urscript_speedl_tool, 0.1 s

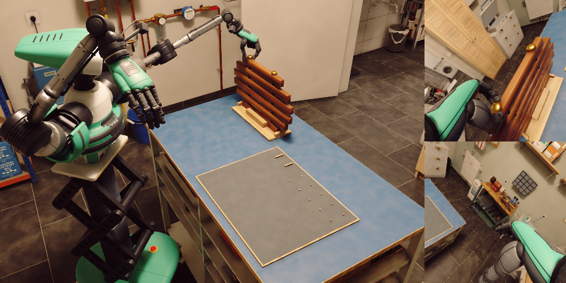R -189 502 833, 0 100 0, 70 0 -71, 96, tips 15 -12 123, 21 106 124, 4 106 125, -13 107 122, -28 104 102. L 145 779 1769, 0 100 1, -100 0 2, 22, tips 15 -29 124, 24 -66 125, 6 -67 125, -9 -40 60, -21 -40 54. Base. Camera 1096, -3 58 81, 100 5 0

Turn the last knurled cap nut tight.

speedl(in_tool([0.000, 0.000, 0.000, 0.00, 0.00, 0.00]), a=5) # right
rq_move(0) # right
set_thumb([0.000, 0.000, 0.000]) # right
set_index([0.000, 0.000, 0.000]) # right
set_middle([0.000, 0.000, 0.000]) # right
set_ring([0.000, 0.000, 0.000]) # right
set_little([0.000, 0.000, 0.000]) # right
speedl(in_tool([-0.001, -0.003, -0.004, 0.01, -0.01, -2.01]), a=5) # left
rq_move(190) # left
set_thumb([0.000, 0.000, 0.000]) # left
set_index([0.000, 0.000, 0.000]) # left
set_middle([0.000, 0.000, 0.000]) # left
set_ring([0.000, 0.000, 0.000]) # left
set_little([0.000, 0.000, 0.000]) # left
set_base([0.000, 0.000, 0.00])
